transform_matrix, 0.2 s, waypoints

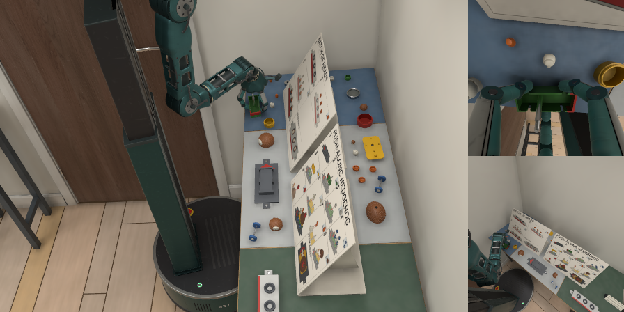R 299 171 19, 0 0 -100, -59 -81 0, 52, tips 0 -34 152, 29 17 152, -31 18 152. Base. Camera 101 -1361 1417, 3 68 -73, 98 -18 -12
matrix: 0.806 -0.592 -0.002 0.299 -0.592 -0.806 -0.002 0.171 0.000 0.002 -1.000 0.019; gripper: 0.052; thumb: 0.000 -0.034 0.152; index: 0.029 0.017 0.152; middle: -0.031 0.018 0.152
base: 0.000 0.000 0.000

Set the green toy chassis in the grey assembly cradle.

matrix: 0.816 -0.578 -0.002 0.299 -0.578 -0.816 -0.002 0.171 0.000 0.003 -1.000 0.023; gripper: 0.036; thumb: 0.000 -0.028 0.151; index: 0.020 0.012 0.149; middle: -0.020 0.011 0.148
